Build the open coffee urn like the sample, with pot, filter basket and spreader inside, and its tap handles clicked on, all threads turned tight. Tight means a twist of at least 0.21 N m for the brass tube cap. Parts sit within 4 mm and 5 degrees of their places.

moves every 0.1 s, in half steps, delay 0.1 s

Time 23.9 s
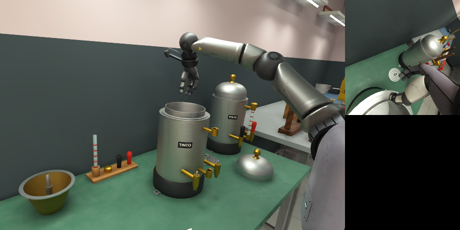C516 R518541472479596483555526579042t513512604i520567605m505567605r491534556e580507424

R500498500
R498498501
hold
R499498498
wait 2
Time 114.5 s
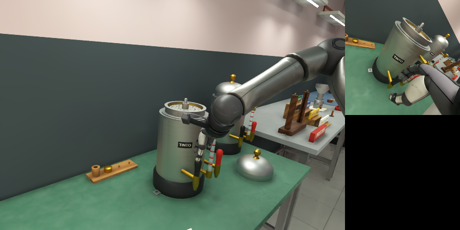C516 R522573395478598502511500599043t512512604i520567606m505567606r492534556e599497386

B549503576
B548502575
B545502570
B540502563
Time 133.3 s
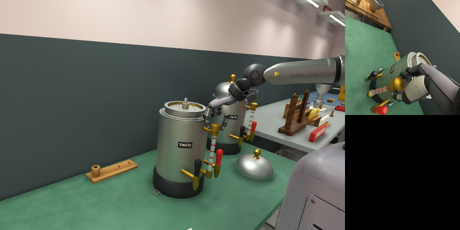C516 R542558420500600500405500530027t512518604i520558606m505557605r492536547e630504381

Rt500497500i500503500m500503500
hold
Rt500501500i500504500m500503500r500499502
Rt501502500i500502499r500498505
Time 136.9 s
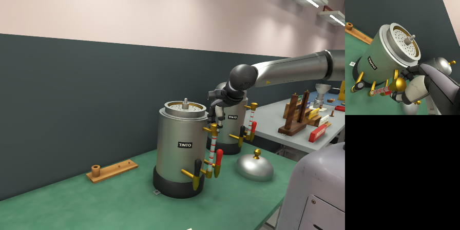C516 R542558419500600499467501594034t513516604i520562605m505563606r492534555e621500384

R499498498503372501500
R500498500503410501500
R498498501
hold
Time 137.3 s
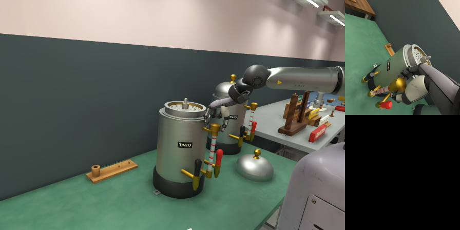C516 R542558419500600500416500554034t513516604i520562605m505563606r492534555e633513386

R496500497500496500500
hold
hold
hold
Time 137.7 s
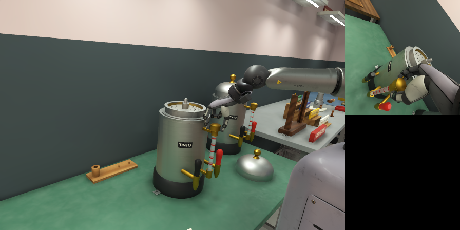C516 R542558419500600500414500551034t513516604i520562605m505563606r492534555e634514386

Rt500505500i500495500m500495500
R499498498
Rt500505500i500495500m500494500
Rt500503499i499499499m500498499
Rt500509498i499496499m500495498r500500499
Rt501516496i499493498m500492497r500500498
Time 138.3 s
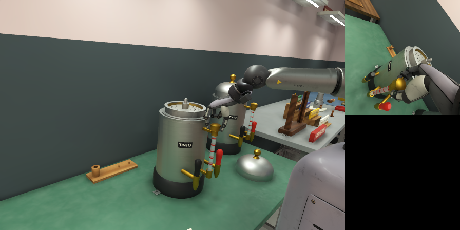C516 R542558419500600500414500551028t513519605i520558605m505560606r492534555e634514386

R499498498500522500500t501517496
R499498498500564500500t501517496i499492498m500491497r500500498
R497498499499602498500r500500498e458440491
R497498499500626500500r500500498
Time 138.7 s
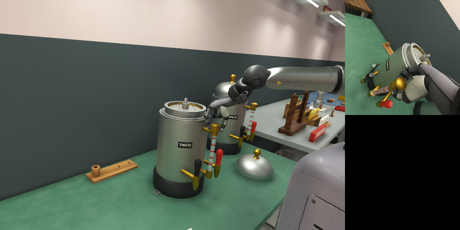C516 R542558419500600500426500567025t513520604i520558605m505559605r492534553e633512385

R498498501502636499500m500490497r500500498
R498498501503640501500
R498498501503640501500r500500498
R500498500503640501500
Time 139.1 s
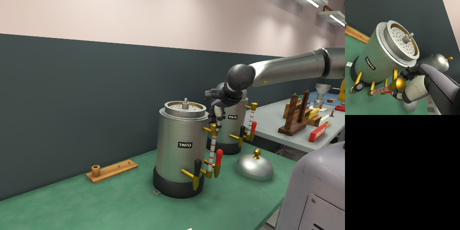C516 R542558419501600499494501600025t513520604i520557605m505559605r492534551e619499384

R500498500503640501500
R500498500502640499500t502517495m500491497r500501498
R500498500502638499500
R502498499502638499500
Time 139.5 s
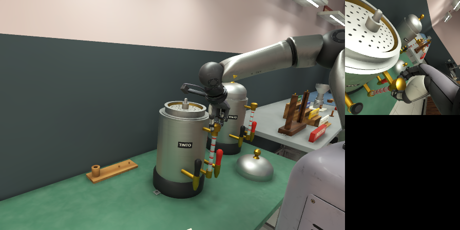C516 R542558419500600500569500573026t513520605i520557605m505559605r492535548e598492382

R502498499502638499500e413522504
R502498499500638500500r500501499e424524503
R502498499500638500500
R501498497501638502500
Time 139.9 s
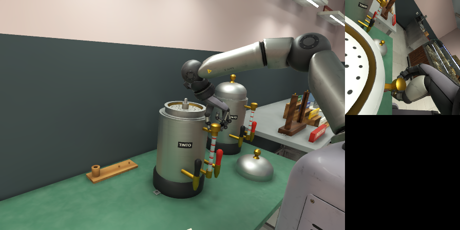C516 R542558420500600500600500501026t512520604i520557605m505559605r492536547e582496383

R501498497502638499500
R501498497502638499500
R501498497500638500500e532532534
R501498497500638500500e565532540
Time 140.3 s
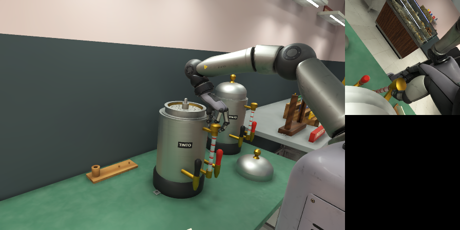C516 R542558420500600500570500428025t512520604i520557605m505559605r492536547e578501387

R501498497500638500500e598536544
R501498497500638500500t504517495e621538540
R500498496500638500500e638542530
R500498496500640500500e647546516
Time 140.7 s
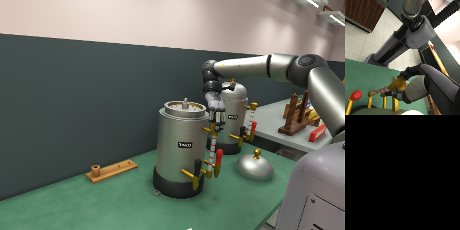C516 R542559419500600500497500400025t513520604i520557605m505559606r492536547e591507394

R500498496500640500500e646548504
R498496496501640502500
R498496496503638501500
R498496496503638501500e606496454
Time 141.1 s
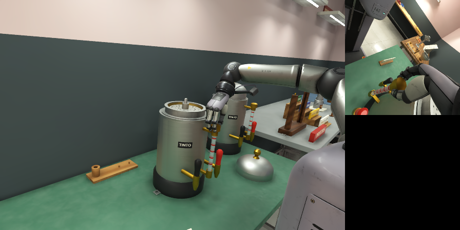C516 R542559419501600500426501433025t514521604i520558605m505559606r492536547e614514395

R498496496503638501500
R496496497502636504500e560456440
R496496495504618503500e527428436
R498496496504576503500
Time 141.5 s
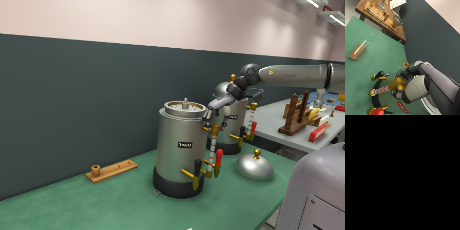C516 R542559419501600499400501507025t515521604i520558605m505559605r492536547e629511387

R498496496t501516496i498491498
hold
hold
hold
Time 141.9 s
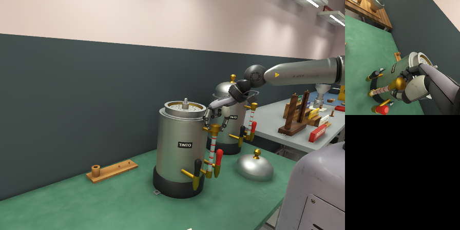C516 R542559419500600500405500530026t514520604i520558605m505559606r492536547e630504381

R499496498500500500500
hold
Rt500510498i499495499m500494498
Rt500502500i500499500m500499500
Rt500499500i500501500m500501500
Rt500498500i500503500m500503500
Rt500497500i500504500m500503500
hold
Rr500499502
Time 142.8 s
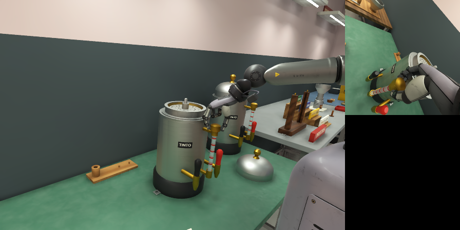C516 R542558419500600500405500530032t514517605i520562605m505562606r492536547e630504381

Rr500499504
Rt499500500r500499504
R500500496r500499505
R500500496500484500500r500499504
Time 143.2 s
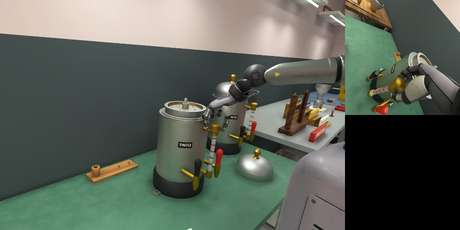C516 R542558419500600500405500530034t513516605i520563605m505563606r492535551e630504381

R501500497500442500500r500499504
R502500499500402500500
R501500502500374500500
R500500500500364500500
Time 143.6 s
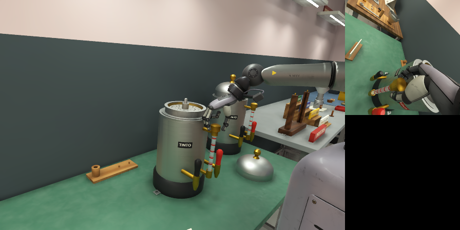C516 R543558419501600500400501496034t513516605i520563605m505563606r492534555e630509385

R499498498498360501500m500499499
R498498496499360503500m500499499
R499498498499360503500
R499500498500360500500
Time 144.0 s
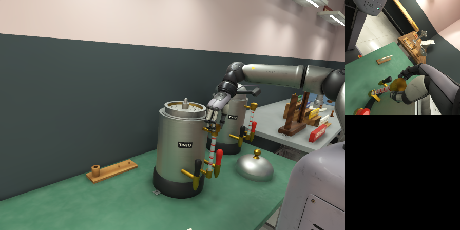C516 R543558419501600500433501425034t513516605i520563605m505563605r492534555e617514394

R499498498500360500500
R499498498499362498500
R499498498499370498500e398482491
R499498498499376498500e402448467
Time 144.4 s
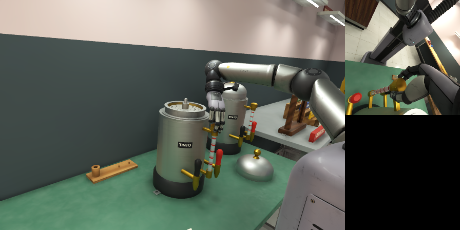C516 R543559419500600500508500400034t513516605i520563605m505562605r492534555e598516398

R499496498500376500500e412428449
R499496498500372500500e432434450
R499496498500366500500
R500498500500362500500e483448459
